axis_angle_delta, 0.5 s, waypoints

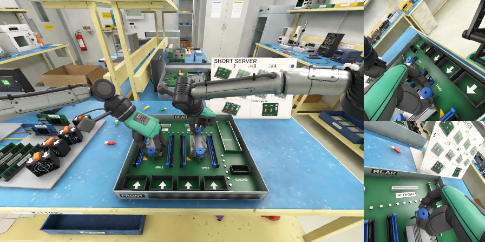R 555 -57 82, 0 1 -100, 75 -66 -1, 17, tips 16 31 124, 24 62 125, 5 64 126, -10 43 56, -22 42 51. L 451 102 82, 2 -1 -100, 18 98 0, 18, tips 16 -30 124, 24 -62 125, 6 -63 124, -10 -43 56, -22 -42 51. Base. Camera 159 2 431, 79 0 -62, 0 -100 0

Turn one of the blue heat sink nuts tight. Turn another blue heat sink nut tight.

right position: 0.0 -0.1 -0.1; rotation: -0.04 0.00 -1.00 19.8; gripper: 0.3; thumb: 0.2 2.0 -0.7; index: -0.1 -0.7 -0.2; middle: 0.0 -1.2 -0.5; ring: 0.0 0.0 0.0; little: 0.0 0.0 0.0
left position: -0.1 -0.2 -0.2; rotation: -0.01 0.03 -1.00 19.8; gripper: 0.4; thumb: -0.1 -1.9 -0.6; index: -0.2 0.8 -0.2; middle: -0.1 0.7 -0.2; ring: 0.0 0.0 0.0; little: 0.0 0.0 0.0
base: 0.0 0.0 0.0
